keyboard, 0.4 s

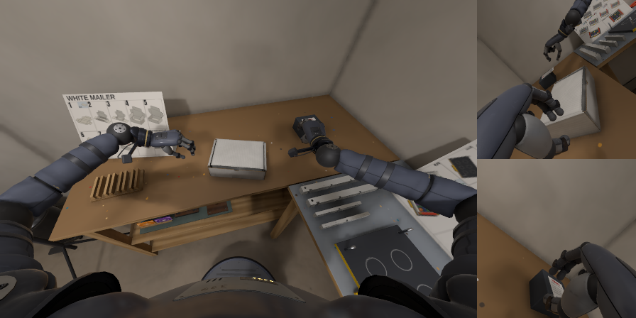R 277 476 513, 10 79 60, -7 -60 80, 29, tips 15 25 124, 24 69 125, 6 69 125, -10 40 66, -21 39 60. L -205 487 407, 41 91 9, -88 42 -20, 30, tips 15 -24 124, 24 -70 125, 7 -69 125, -10 -40 66, -21 -39 59. Base. Head 1 52. Camera 631, 0 79 62, 100 0 0

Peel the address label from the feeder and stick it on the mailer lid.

R> d99 f10 w39 i10 q2 l2
